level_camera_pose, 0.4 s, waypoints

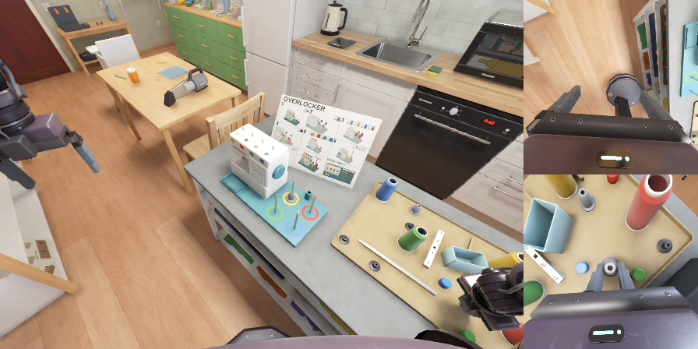R 570 662 109, 40 92 4, 8 1 -100, 24. L -422 332 295, 0 100 -4, 92 1 38, 110. Base. Head -6 48. Camera 729, 0 75 66, 100 0 0
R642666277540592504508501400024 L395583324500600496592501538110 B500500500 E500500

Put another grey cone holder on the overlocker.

R631651287539591513530501405000 L394583324501600496592501538110
